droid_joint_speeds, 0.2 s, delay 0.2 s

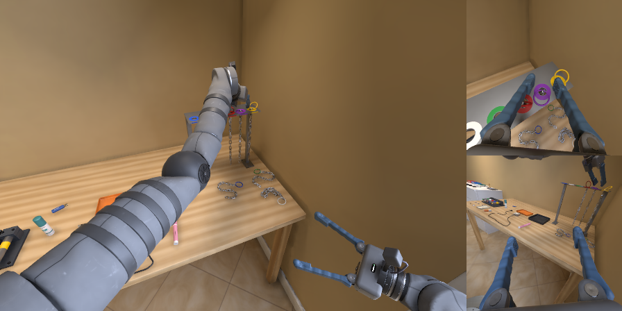R joints -11 38 -4 126 112 -51 116, 430 -121 219, 45 88 -12, 86 -39 33, 124. L joints 77 -11 14 38 149 69 -25, 918 146 384, 81 -9 -57, -11 -99 0, 42. Camera 106 17 702, 79 16 -59, 20 -98 0

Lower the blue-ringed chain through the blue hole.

[0.00, 0.00, 0.00, 0.00, 0.00, 0.00, 0.00, 0.00, -0.46, -0.06, -0.27, 1.11, -0.18, 0.82, -0.28, 0.40]
